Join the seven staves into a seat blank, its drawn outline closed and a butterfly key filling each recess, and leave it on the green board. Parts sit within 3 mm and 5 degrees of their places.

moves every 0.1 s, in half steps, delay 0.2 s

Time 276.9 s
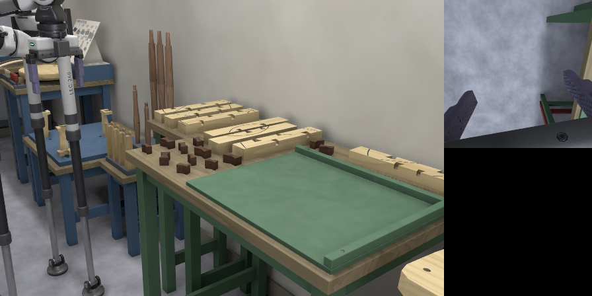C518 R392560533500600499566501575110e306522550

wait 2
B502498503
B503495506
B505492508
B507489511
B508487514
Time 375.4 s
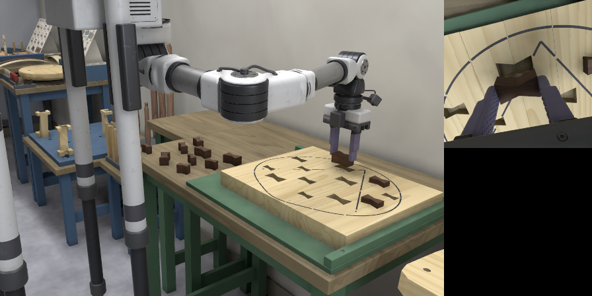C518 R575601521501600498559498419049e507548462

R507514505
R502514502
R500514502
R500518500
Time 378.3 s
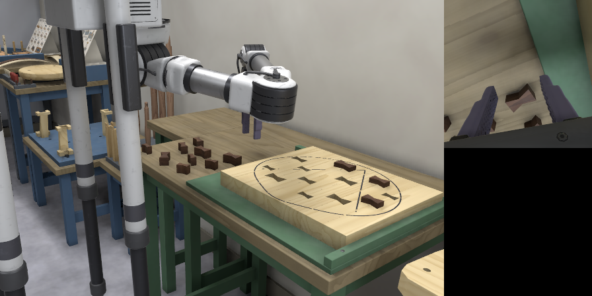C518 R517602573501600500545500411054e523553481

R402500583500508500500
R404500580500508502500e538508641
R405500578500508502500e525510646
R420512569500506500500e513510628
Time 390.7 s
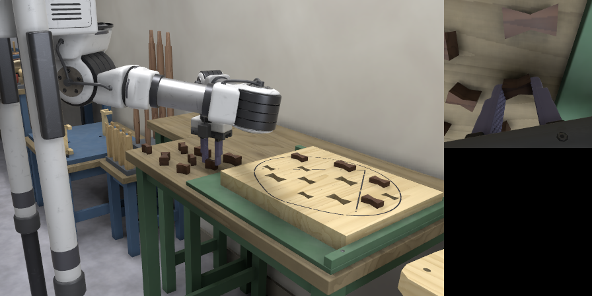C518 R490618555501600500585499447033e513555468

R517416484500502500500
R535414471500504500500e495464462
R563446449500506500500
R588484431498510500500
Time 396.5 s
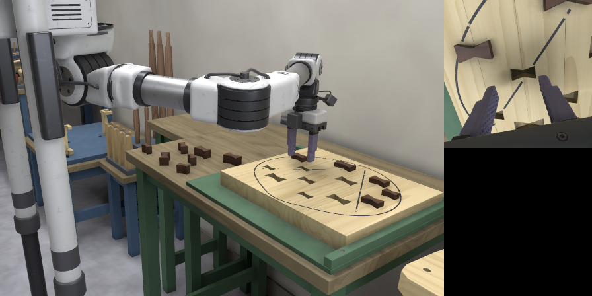C518 R546602525501600499567499426052e506547444

R413500587500494502500
R415500586500494500500
R417500586500494500504
R419502583500494502500
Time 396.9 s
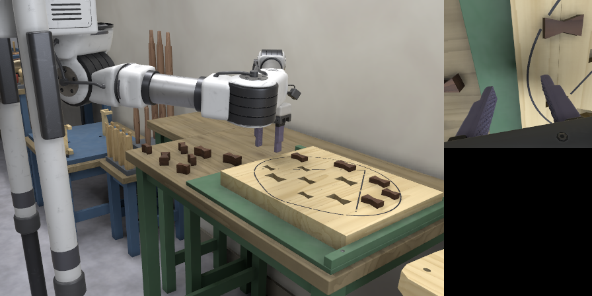C518 R524602546501600499571499429057e512547460

R430514569500494502500e512516569
R451532549
R473538530
R488532513
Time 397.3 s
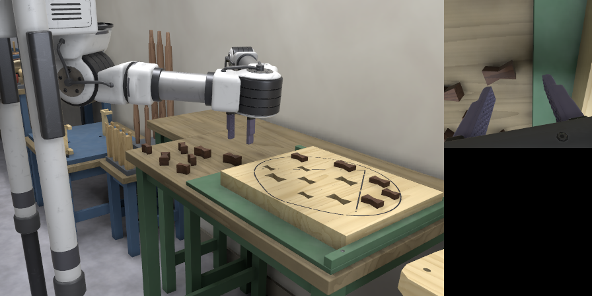C518 R509603562501600499573499432061e514549472

R496520503
R500508500
hold
hold
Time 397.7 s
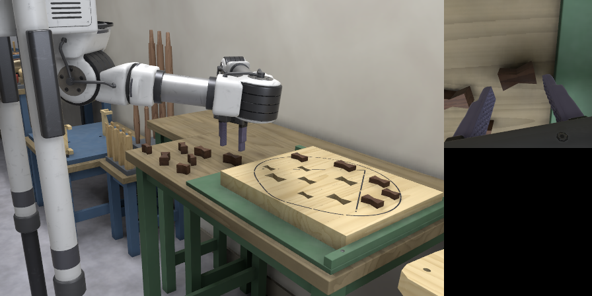C518 R505610565501600499574499432061e514552476

R500516500500498500500
R500534500
R500536500
R498528500500500500460
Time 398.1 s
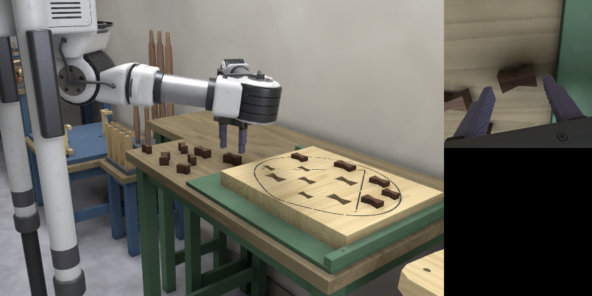C518 R506613565501600499574499433061e514553476

R500514500500500500460
R500504500500500500460
hold
R500500500500500500460
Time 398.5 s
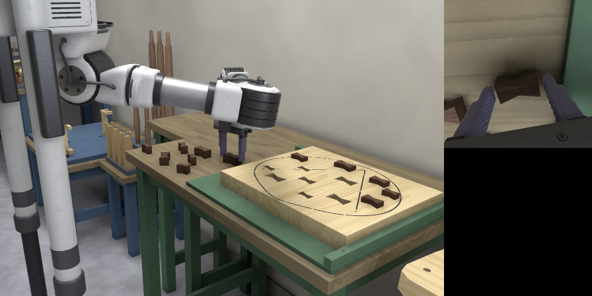C518 R505618565501600499574499433061e514556476

R500500500500500500490
R500496500500500500490
R500468500500500500490
R502438498
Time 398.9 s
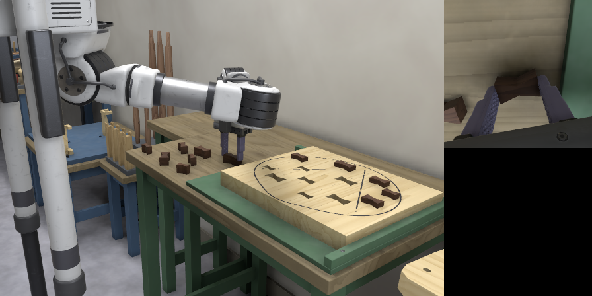C518 R505618565501600499574499433049e514556476

R509416484
R520414466500502500500
R538444433500504500500e491478433
R553480406500506500500e480498410
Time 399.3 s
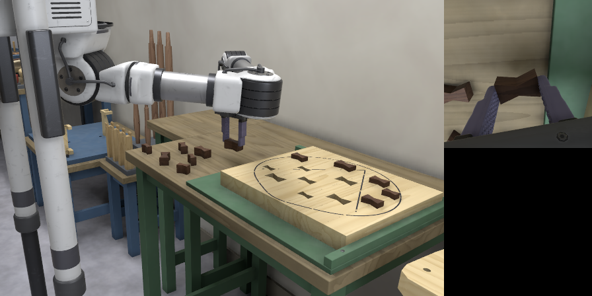C518 R507603563501600500574499433049e514549474

R561498396500508500500e472506402
R560502394498508500500
R559502395498506500500
R561500396500506500500
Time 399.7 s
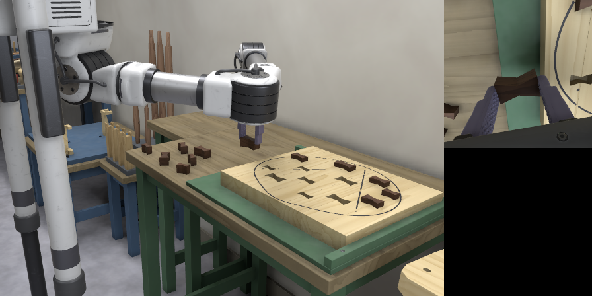C518 R519598543501600500571499429049e511547456

R561500396500508500500
R560500394500508500500
R560500394498506500500
R561500396498506498500e461504449
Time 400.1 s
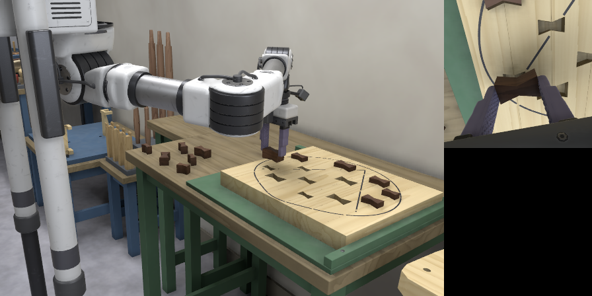C518 R532599520500600500567500426049e502547438

R561500396500508498500e462506454
R561500396500508500500
R559500398500506500500
R555500406500506498500
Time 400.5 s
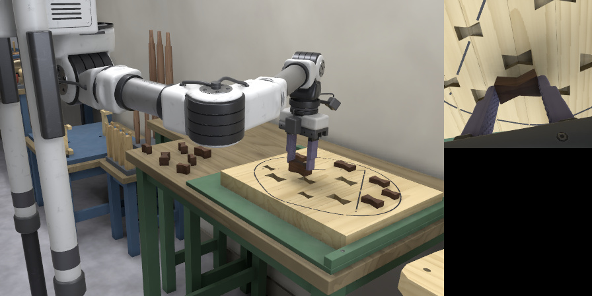C518 R547599494500600499562499422049e492547423

R547500419498506498500
R537502438
R521510463500502500500
R511514482
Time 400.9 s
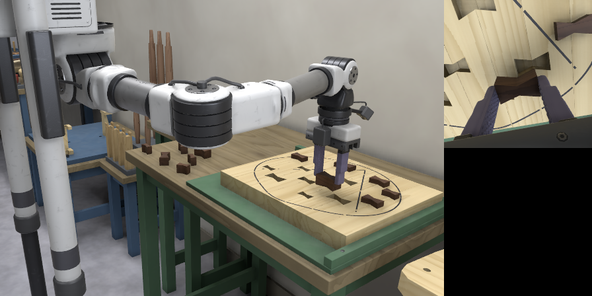C518 R558599476500600499559499420049e488546419

R505510493
hold
hold
hold
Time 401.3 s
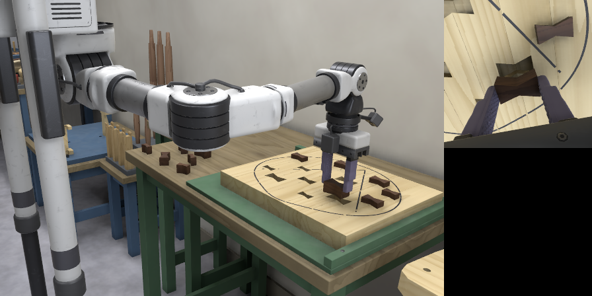C518 R559601474500600499559499419049e488547419

R507508507
R513514512
R512516510
R507514507500502498500
R503514504
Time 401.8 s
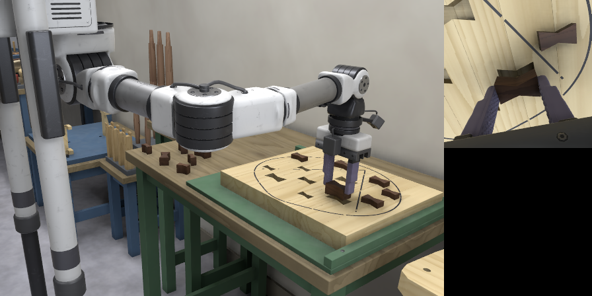C518 R561603475500600499559499419049e489547420

R500514500500500500500
R500518500
R500522500
R500514500
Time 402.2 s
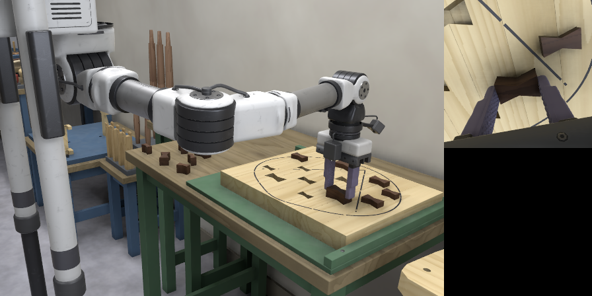C518 R561606475501600499558499419049e490549421

hold
hold
R500502500500500500510
R500502500500500500508
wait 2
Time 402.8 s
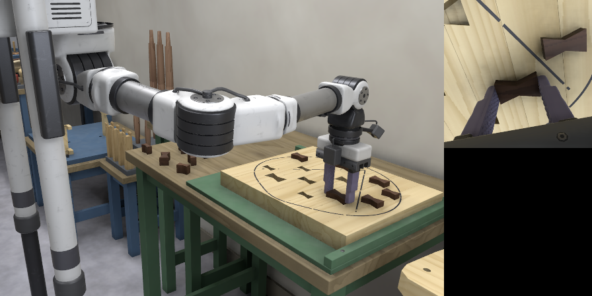C518 R561608476501600499558499419049e490550421

hold
hold
R500492500
R500480500
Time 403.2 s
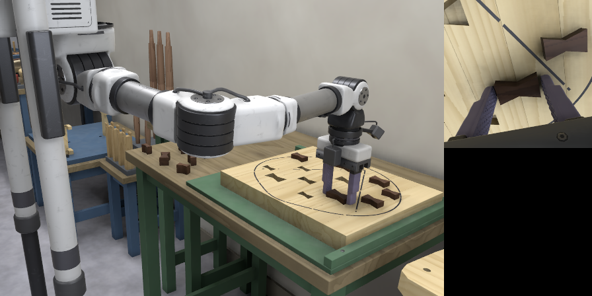C518 R561608476501600499558499419057e489550421

R489472515
R469470541500498500500
R452478567e505502505
R438490586502498500500e508508509
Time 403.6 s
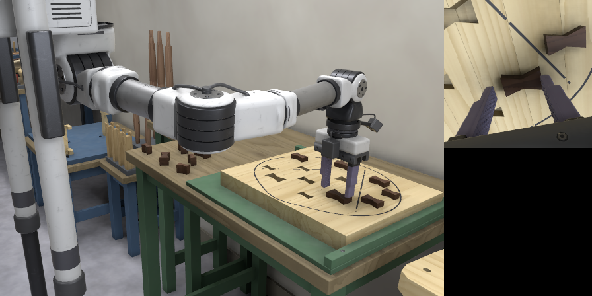C518 R560604478501600499558499419057e490548421

R429500596e516506517
R427500596500498502500e524502526
R427500596500496502503e529506535
R430500598
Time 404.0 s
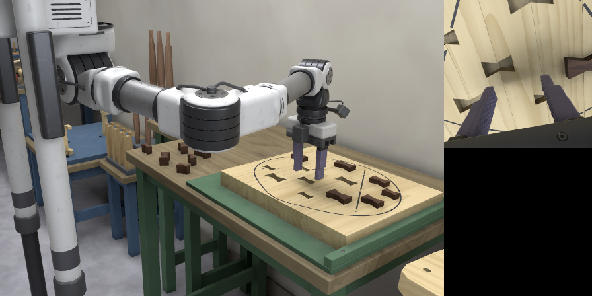C518 R546602497501600500560499420057e492549423

R430502598500498500500
R429502596500496500500
R429500596500496502500
R429500596
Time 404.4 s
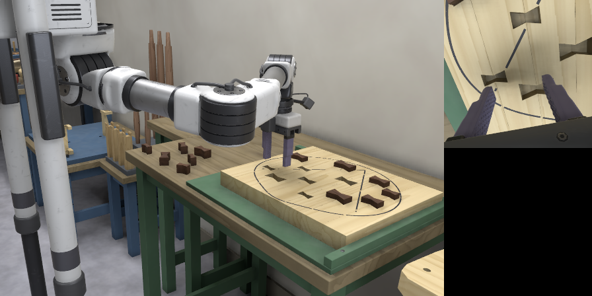C518 R530602518501600499562499421060e498549432

R429500596500498500500e540506576
R429500596500496500500e538510588
R430500598
R430500598500498500500
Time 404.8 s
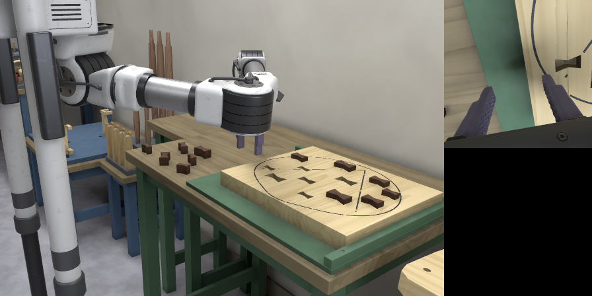C518 R514602539501600499563499423060e507549447

R429500596500496500500
R429500596
R433500593502498502500
R434502591e502510604
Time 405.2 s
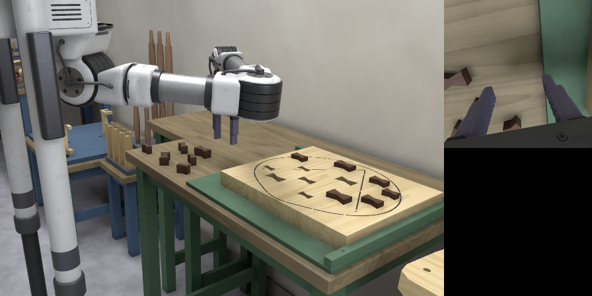C518 R498602561501600499565499424060e514549470

R446514576502498500503
R462532553
R478538531500498500500
R491532514
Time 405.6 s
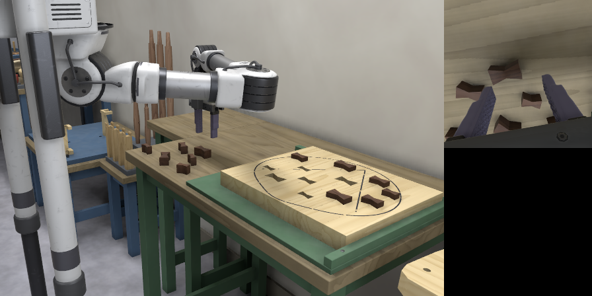C518 R484605580501600500566499425060e514551495

R496520503500500500503
hold
hold
hold
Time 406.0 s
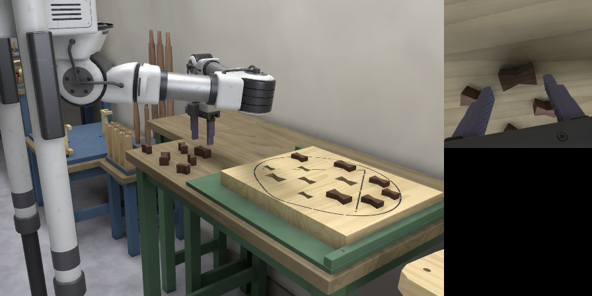C518 R483610581501600499566499425063e513553497

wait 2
R500518500
R500534500
R500536500
R502528500502500500460
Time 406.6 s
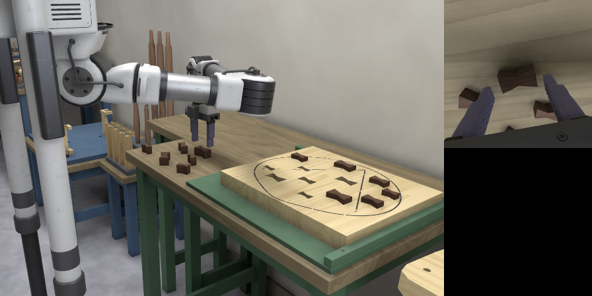C518 R483614581501600500566499425063e513555497

R500514500502500502460
R500504500500500502460
hold
hold
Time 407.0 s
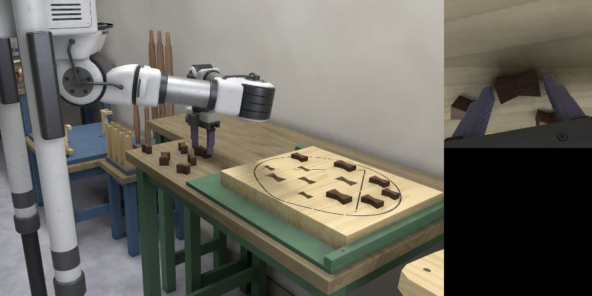C518 R483618581500600500566500425063e513557496

R500500498500500498460
R500496500500500498490
R500470500500500500490
R504438497500500500490
